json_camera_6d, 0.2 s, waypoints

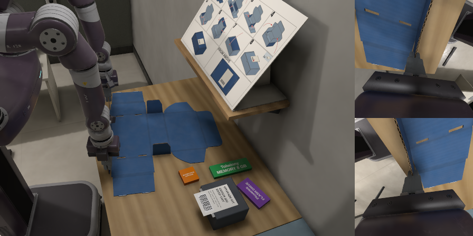R -236 158 962, -4 72 70, 100 0 7, 2. L -294 -87 1208, -5 72 70, -96 15 -23, 2. Base. Camera 846, 5 -72 -69
{"right": {"position": [-0.236, 0.158, 0.962], "rotation": [-0.050, -0.697, 0.715, 0.998, -0.004, 0.066], "gripper": 0.002}, "left": {"position": [-0.294, -0.087, 1.208], "rotation": [0.270, 0.681, -0.681, -0.961, 0.152, -0.229], "gripper": 0.002}, "base": [0.000, 0.000, 0.000]}

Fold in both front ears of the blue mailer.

{"right": {"position": [-0.217, 0.158, 0.969], "rotation": [-0.331, -0.669, 0.665, 0.942, -0.201, 0.267], "gripper": 0.000}, "left": {"position": [-0.275, -0.085, 1.212], "rotation": [-0.005, 0.692, -0.722, -0.998, -0.045, -0.036], "gripper": 0.000}, "base": [0.000, 0.000, 0.000]}
